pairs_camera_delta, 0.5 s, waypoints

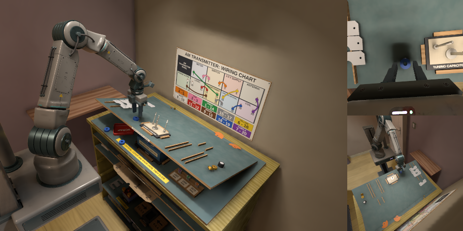R -194 -17 1235, -8 82 56, 70 45 -56, 40. Base. Camera 1700, 7 -83 -56

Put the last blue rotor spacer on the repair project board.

position x=-9 y=+25 z=+8 rotation rx=+0.1 ry=+0.2 rz=-0.3 | base forward=+0 left=+0 turn_left=+0.0
